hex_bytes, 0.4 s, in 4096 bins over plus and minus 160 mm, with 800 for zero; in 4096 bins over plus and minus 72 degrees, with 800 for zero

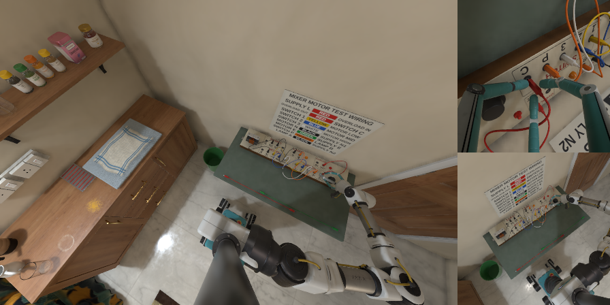R 657 1041 305, -13 74 66, -18 -67 72, 21, tips 0 -16 200, 15 9 200, -15 9 200. Base. Camera 1871, -1 91 42, 100 1 0

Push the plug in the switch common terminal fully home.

81783A812A477FD800E258008008007EC7EC7FC80E7F2800800800800
